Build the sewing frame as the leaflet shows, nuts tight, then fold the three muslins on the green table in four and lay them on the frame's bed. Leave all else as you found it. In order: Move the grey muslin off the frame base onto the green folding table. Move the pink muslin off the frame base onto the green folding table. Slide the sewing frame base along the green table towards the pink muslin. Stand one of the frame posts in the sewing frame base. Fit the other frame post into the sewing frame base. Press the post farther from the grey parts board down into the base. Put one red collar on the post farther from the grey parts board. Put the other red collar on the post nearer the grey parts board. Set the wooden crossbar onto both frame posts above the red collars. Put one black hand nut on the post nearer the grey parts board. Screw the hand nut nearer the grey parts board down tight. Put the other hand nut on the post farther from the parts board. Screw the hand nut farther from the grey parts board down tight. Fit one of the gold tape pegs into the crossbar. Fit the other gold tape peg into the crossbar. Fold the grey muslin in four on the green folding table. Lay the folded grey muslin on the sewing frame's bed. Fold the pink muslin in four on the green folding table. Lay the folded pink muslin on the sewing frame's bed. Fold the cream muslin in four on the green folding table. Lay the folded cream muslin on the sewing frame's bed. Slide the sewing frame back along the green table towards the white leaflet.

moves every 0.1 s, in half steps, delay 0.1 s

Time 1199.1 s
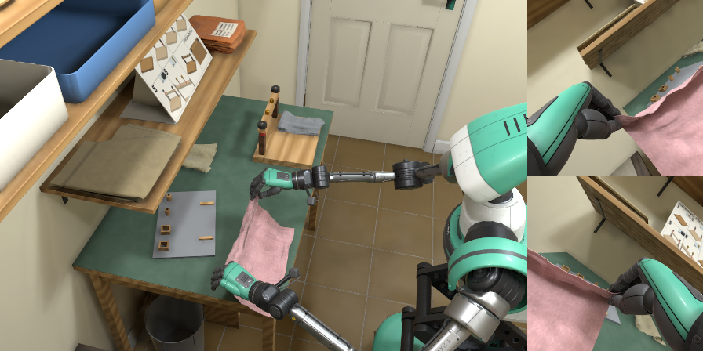C543 R494787539435576503425434504000t513544625i521552626m504548626r487547621l472549610e623785562 L472787457446575538562566457000t512456624i520449626m503451625r488453622l473451609e580772377

R479518506501502504500 L478518504503498504500
R483514505501502504500 L483516505503498504500
R489512504501500504500 L487510504
R492508501 L490508502500500502500
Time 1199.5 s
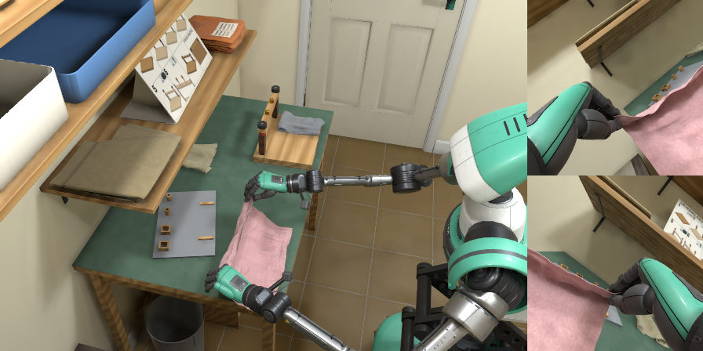C543 R490791540433574504426432504000t513544625i521552626m504548626r487547621l472549610e621786558 L468790458444573539560568458000t512456624i520449626m503451625r488453622l473451609e578773380

R496504501
hold
hold
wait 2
R500504502 L502502500
